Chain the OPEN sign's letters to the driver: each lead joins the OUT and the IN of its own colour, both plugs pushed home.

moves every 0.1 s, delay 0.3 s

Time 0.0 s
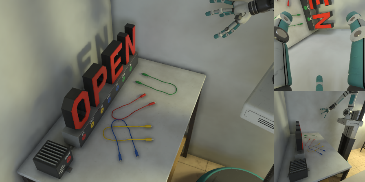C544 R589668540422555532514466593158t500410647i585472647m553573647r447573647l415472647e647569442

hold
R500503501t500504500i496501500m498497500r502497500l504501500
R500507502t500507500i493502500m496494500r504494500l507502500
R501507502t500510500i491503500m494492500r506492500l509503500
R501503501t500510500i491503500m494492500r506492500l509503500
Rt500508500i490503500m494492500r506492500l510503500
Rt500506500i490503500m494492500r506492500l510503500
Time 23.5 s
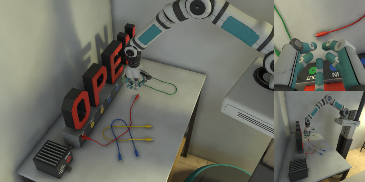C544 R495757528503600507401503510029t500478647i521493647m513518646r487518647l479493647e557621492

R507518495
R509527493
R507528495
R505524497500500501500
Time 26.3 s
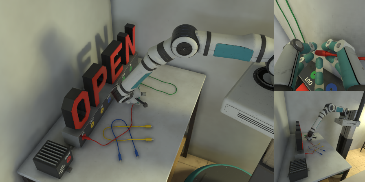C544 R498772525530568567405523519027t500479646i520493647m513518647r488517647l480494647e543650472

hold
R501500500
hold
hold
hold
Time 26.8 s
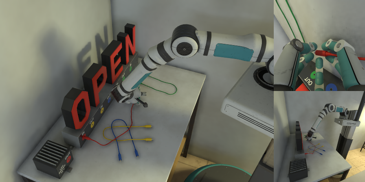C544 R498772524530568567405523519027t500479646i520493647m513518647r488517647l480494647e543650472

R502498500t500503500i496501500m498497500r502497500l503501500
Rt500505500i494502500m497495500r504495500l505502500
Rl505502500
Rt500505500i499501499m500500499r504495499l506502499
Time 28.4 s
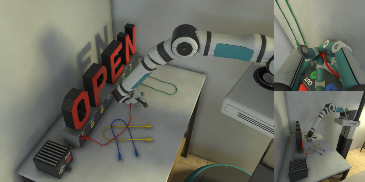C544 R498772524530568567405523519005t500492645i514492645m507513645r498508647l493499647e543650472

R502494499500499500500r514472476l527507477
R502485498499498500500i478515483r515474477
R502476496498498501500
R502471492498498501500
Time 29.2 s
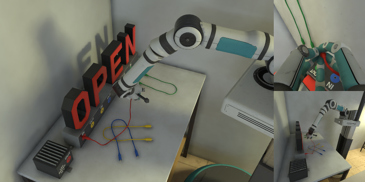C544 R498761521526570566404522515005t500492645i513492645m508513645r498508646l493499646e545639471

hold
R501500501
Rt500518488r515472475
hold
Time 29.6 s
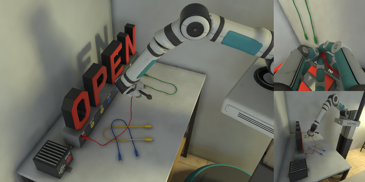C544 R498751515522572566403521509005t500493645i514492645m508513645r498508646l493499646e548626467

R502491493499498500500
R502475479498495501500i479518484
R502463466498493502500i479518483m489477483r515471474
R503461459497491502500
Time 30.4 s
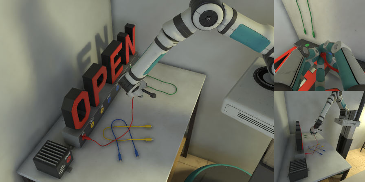C544 R499736499512575565402519496005t500493645i514493645m508513645r498508646l493499646e554612459

R499473450498488502500m489477484
R498476449498488503500i480520483m489477483
R496479448499487503500
R494481448500487503500m490477484
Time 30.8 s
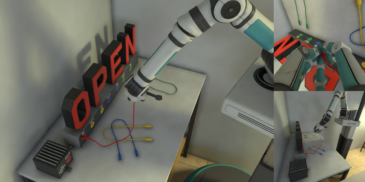C544 R497723478497577564404515478005t500493645i514493645m508513645r498508646l493499646e564599449

R493485447500487503500
R492488447501486504500r514469472
R490491446501486504500
R489494446502486504500i481521483
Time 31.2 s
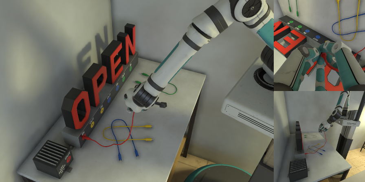C544 R494715455481577561409511459005t500493645i514493645m508513645r498508646l493499646e572593439

R488498447503486504500m491477484
R486502447503487504500
R484505447503487504500
R483508448504487505500i481521484m491477485r514469471
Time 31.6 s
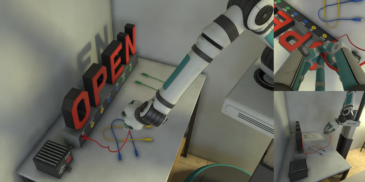C544 R489712430464573558420507441005t500493645i514493645m508513645r498508646l493499646e576593429

R482512450505487505500
R481516452505487505500r514468471
R480519454505488505500m491476484
R478523455506488505500i481522483
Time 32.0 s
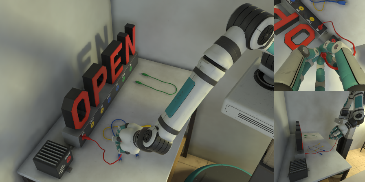C544 R481715406449567554432507427005t500493645i514493646m508513645r498508646l493499646e574601418

R476526458506488505500i478519482m490475482r515474477
R475530462507489506500
R474534468507490506500i480521483m491476484r514471475
R472540476507490506500r514470474
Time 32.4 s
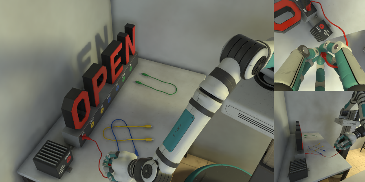C544 R471724385435558549446510416005t500493645i515493646m508513645r498508646l493499646e570617406

R473541493507490506500
R478540517507491505500
R483534536506492504500
R489526548506493504500
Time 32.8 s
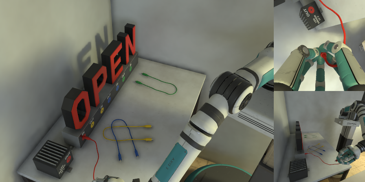C544 R458740371424547545458516411005t500493645i515493646m508513645r498508646l493500646e566643398

R493519552506495504500m492476484
R495516551506496503500r514470473
R495514546505496503500
R494512540504496503500
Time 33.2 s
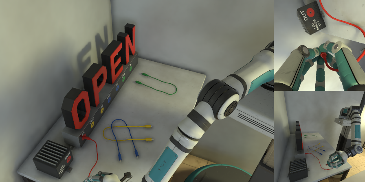C544 R451754387417538540466523409005t500493645i514493646m508513645r498508646l493500646e560655403

R493512533503497502500
R491513525503499502500
R492510517502499502500r514469473
R496504508i474510481m485478482r515474477
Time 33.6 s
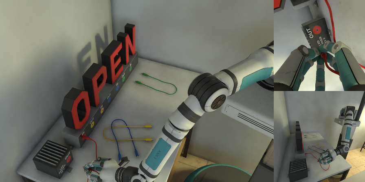C544 R448760406413531538471528409005t500493645i515493646m508513645r498508646l493500646e554656411

hold
hold
Rt500518487
Rt500516489i481513485m487480484r514475479l525506480
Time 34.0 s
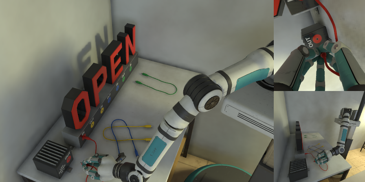C544 R444764412412529537471529409005t500493645i513492645m508513645r498508646l493500646e552662416

R501498500t500512492i486511490m490485489r510480485l520504485
R501497500i486511490
hold
R502498501
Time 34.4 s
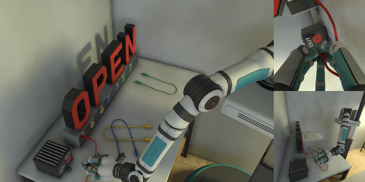C544 R445764412412529537471529409005t500493645i510490644m509513645r498508646l493500646e552662416

hold
hold
hold
R491502504501499502500
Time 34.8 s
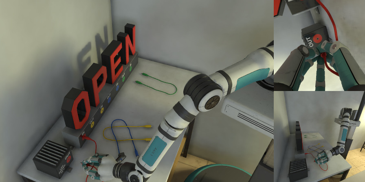C544 R445763412412529537471529409006t500492645i511490645m509513645r498508646l492499646e552661416

R482506507502498505500
R481507509503498506500t500513492i484512488m489483488r511479484l522505484
R484504508502498505500t500515490i481513486m487481486r513476481l524506481
R487501507t500517488i479513483m486479483r514474478l527506478
R489499506501499501500t500512492i485511489m489485489r510480485l520504485
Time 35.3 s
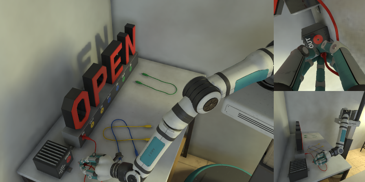C544 R440765413410525536472530409006t500492645i511490645m509513645r498508646l492499646e552667418

R492499505
R495498503
R496498503
R497499503
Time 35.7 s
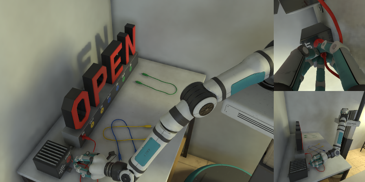C544 R433766416409521535472531409005t500493645i511490644m509513645r499508646l492500646e551676422

R497499502
R496498502
R496498503t500515491i483512487m488483487r512478482l523505483
R494498504t500516489i480513485m486480484r513476479l526506480
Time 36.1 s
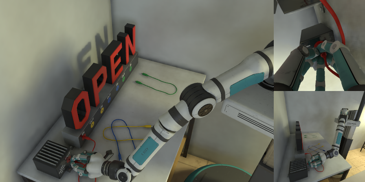C544 R431766417409520535472531409005t500492645i511490645m509513645r498508646l492499646e551678423

R493498505t500518487i478514482m485478482r515474476l528507477
R493499505
Rt500518488i478514483r514474477
hold
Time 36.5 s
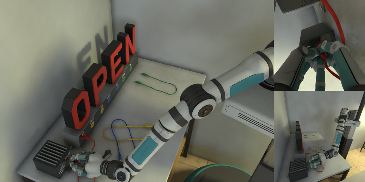C544 R429766418409521535472531409005t500493645i511490644m509513645r499508646l492500646e552680424

R495498503
hold
hold
R500498501
R504498499500500500500
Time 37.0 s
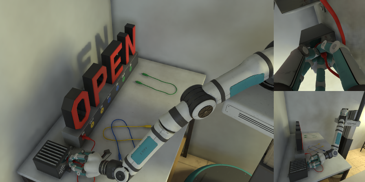C544 R428766418409521535472531409005t500493645i511490644m509513645r499508646l493500646e552681424

R504498499
Rt500517488i478513483m485479483r514475478l527506478
R504499500t500509493i486511489m489485489r508483486l518503486
Rt500494499i501506498m498498497r496499496l499497496
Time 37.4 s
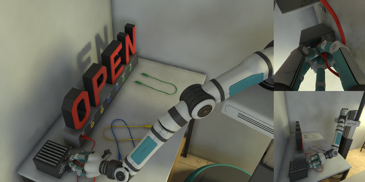C544 R428766418409521535472531409005t500493645i511490644m509513645r499508646l493500646e551680424

Rt500483502i512502502m505507501r488511500l485493500
Rt500483502i513502502m506508501r487512501l484493501
R503498499i512501502m507508502
Ri507501501m503504501
Ri502501501m501501501
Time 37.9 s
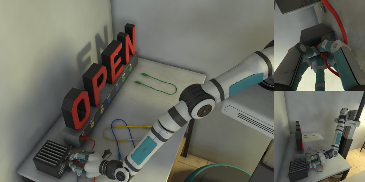C544 R429767418409521535472531409012t500487644i515490645m510515645r495510644l488497645e551679424

Ri499501500
R505498500
R508498498
R513496495
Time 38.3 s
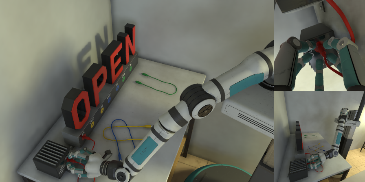C544 R429766418409521535472531409035t500475646i526492647m515521646r485520646l476492646e552679423

R517494494
R519486493
R518479493499500499500
R516477498495501494500
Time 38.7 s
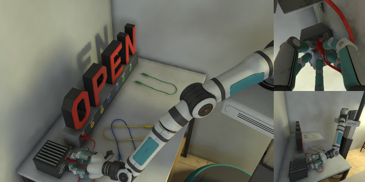C544 R432766416409521535472531409035t500474646i524492647m515521647r485520646l475492647e551676422

R515480504491502487500
R516483507488503482500
R519486509486504479500
R521489509485505477500
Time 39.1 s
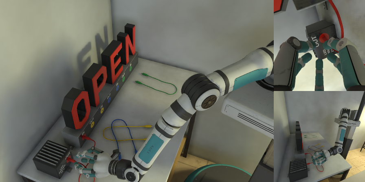C544 R440759414410526534473529408035t500474646i524492647m515521647r485520646l475492647e551660419

R522492509484505476500
R520494508485504478500
R518496507486503481500
R517498507487503485500
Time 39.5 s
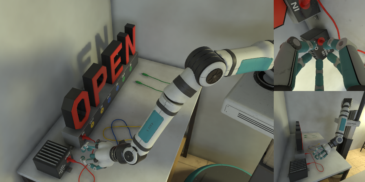C544 R448754417424557531475518405035t500474646i524492647m515521647r485520646l475492647e551636423

R516498507489503488500t500501500i498500500m499498500r501499500l502501500
R515498507491503489500t500501500m499498499l501500499
R515499506493503489500t500506498i491503496m494492496r505493496l509503496
R515500506494504489500t500500501i499501500m499499500r500499500l501500500
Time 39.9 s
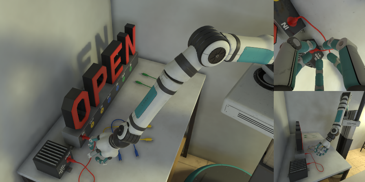C544 R456754420445581520474505404035t500474646i524492647m515521647r485520646l475492647e553624430

R515500506495504488500t500501500i498501500m499499500r501499500l501500500
R516500507495505486500t500508496i489503495m494491495r507491495l509503495
R516501506493505485500t500501500i501499501m501501501r499501501l499500501
R516502506491504484500t500502499i497501499m498497499r502498499l503501499
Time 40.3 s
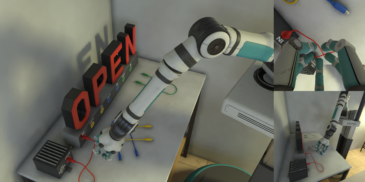C544 R463754423460591512469499405026t500478645i519494645m512516645r488516645l480494645e553620434

R516503506490504484500t500496502i507498503m504506503r496505503l495498503
R516503506490504485500t500497502l496499502
R515503505491503486500
R509501503495502492500r499502501
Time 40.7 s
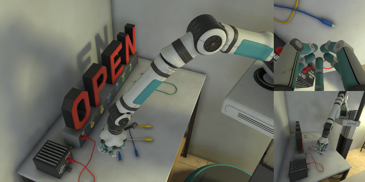C544 R470755426482598505462498408022t500480645i517494645m511514645r489515644l482494644e551621439

hold
hold
R502499501500500500500
R502501501
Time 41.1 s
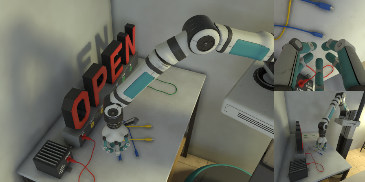C544 R476757427501600493457494410029t500477647i521493646m513518646r487517646l479493646e549624444

R505513503499500500500
R508525505
R508529505
R506526504
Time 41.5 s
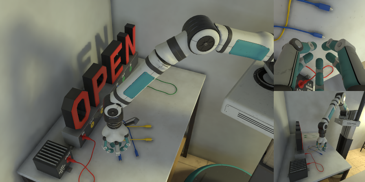C544 R476757427501600493457494410029t500477647i521493646m513518646r487518646l478493646e549625444

R504520502
R503514500
R502508499
R501504499
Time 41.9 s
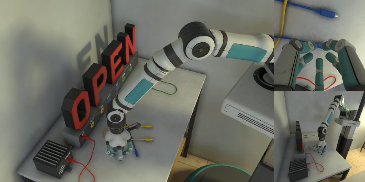C544 R478769429502600492457494410029t500477647i521493646m513518646r487518646l478493646e546632445

R502504499
R502504499t500502499i499500500m499499500r501499500l501500500
Rt500503499i498501499m498498499r502498499l502501499
R501500500
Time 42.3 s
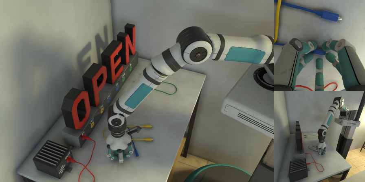C544 R479774429501600492457494410030t500477647i521493646m514518646r487518646l478493646e545635444

Ri498501499m499498499r501498499l502501499
R502499500498500499500
R502497501492501498500
R501496503485500498500m499499500
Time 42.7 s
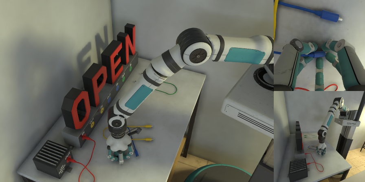C544 R479775429501600492457494410026t500480646i520494646m513517646r488517646l480494646e545636444

R501496504480500497500
R500496504477500496500t500501500l501500500
R500496504475500496500i499500500
R500496504474500496500
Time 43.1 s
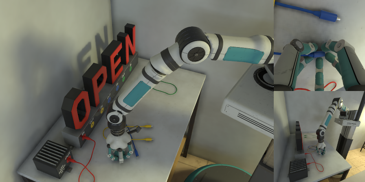C544 R479775429504598481456484411024t500480646i519494645m512517645r489516645l480494645e545637448

R500496504473500495500
R500496505474500495500r501499500l502500500
R501497504484500498500
R502498501494501500500m499499500
